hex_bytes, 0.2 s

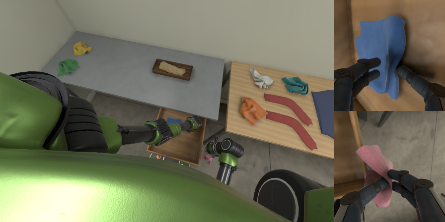R 294 821 78, 27 96 -7, 93 -27 -26, 0, tips 0 -9 145, 12 5 147, -12 8 146. L 110 1009 296, -62 77 17, 74 64 -21, 28, tips 0 23 145, 12 -23 147, -12 -23 146. Base. Head 18 66. Camera 1710, 0 91 41, 100 0 0

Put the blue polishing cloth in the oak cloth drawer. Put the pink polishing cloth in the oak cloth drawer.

800800800800800800FFF8008008008008008008008008007FB7F57F3800800800C03800810803800800800800800800800800800800800
